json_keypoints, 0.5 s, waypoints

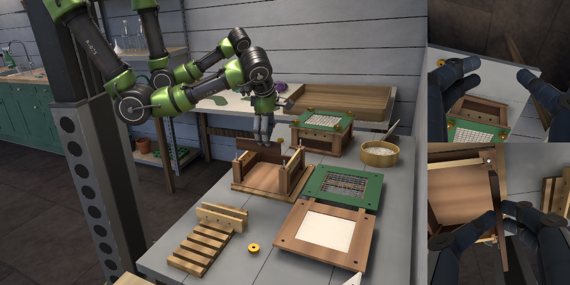R 560 -68 179, -3 -12 -99, -22 -97 12, 1, tips 0 -9 144, 12 9 146, -12 9 146. L 405 399 203, 0 0 -100, 8 100 0, 41, tips 0 30 145, 12 -29 146, -12 -29 146. Base. Camera 715 -913 565, -32 86 -40, 95 31 -10
{"right": {"points": [562.7, -53.5, 298.3, 561.9, -57.3, 177.9, 557.2, -77.9, 180.4], "thumb": [0.0, -9.2, 143.9], "index": [11.5, 8.9, 146.3], "middle": [-11.5, 9.4, 146.1]}, "left": {"points": [404.6, 399.0, 323.4, 406.9, 429.3, 203.3, 402.2, 368.3, 203.5], "thumb": [0.0, 29.7, 145.3], "index": [11.5, -28.5, 146.4], "middle": [-11.5, -28.6, 146.3]}, "base": [0.0, 0.0, 0.000]}

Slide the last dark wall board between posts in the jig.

{"right": {"points": [563.2, -51.8, 262.0, 562.5, -55.9, 141.7, 558.1, -75.2, 144.0], "thumb": [0.0, 17.3, 127.4], "index": [11.5, -15.8, 132.9], "middle": [-11.5, -14.1, 133.6]}, "left": {"points": [404.8, 398.8, 323.4, 407.0, 429.1, 203.4, 402.3, 368.1, 203.5], "thumb": [0.0, 29.8, 145.3], "index": [11.5, -28.6, 146.3], "middle": [-11.5, -28.8, 146.2]}}
